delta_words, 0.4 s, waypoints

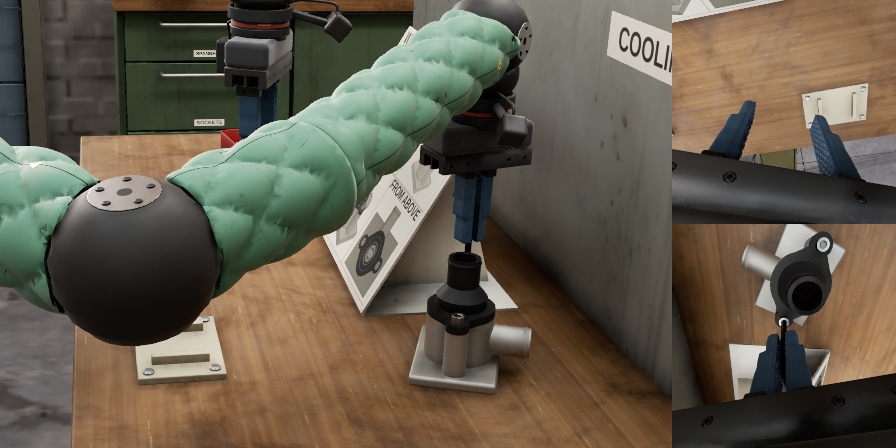R 158 407 1109, -1 100 0, -88 -1 -47, 6. L -74 340 1186, 0 100 0, -20 0 -98, 56. Base. Camera 543, 1 34 94, 100 -4 0

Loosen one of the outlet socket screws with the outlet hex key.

R down 1 ccw 52 close 6 L right 0 B500500500
